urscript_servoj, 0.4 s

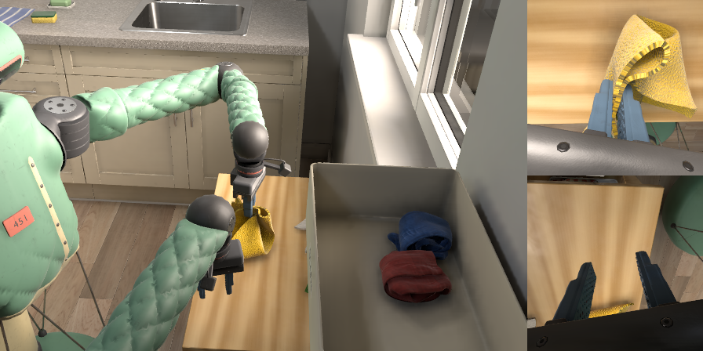R joints 92 38 -83 124 -83 88 147, 592 -24 117, -3 13 -99, -87 -49 -3, 43. L joints 82 65 -74 132 92 -100 67, 565 279 91, 0 2 -100, -1 -100 -2, 7. Torso joints 468. Camera 897 -751 933, -23 79 -56, 96 29 3
servoj([1.6000, 0.6623, -1.4514, 2.1582, -1.4403, 1.5399, 2.5616]) # right
rq_move(155) # right
servoj([1.4235, 1.1265, -1.2920, 2.3110, 1.6078, -1.7369, 1.1625]) # left
rq_move(238) # left
set_torso([0.468])

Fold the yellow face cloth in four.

servoj([1.4156, 1.1260, -1.2956, 2.3120, 1.5994, -1.7308, 1.1631]) # left
rq_move(199) # left
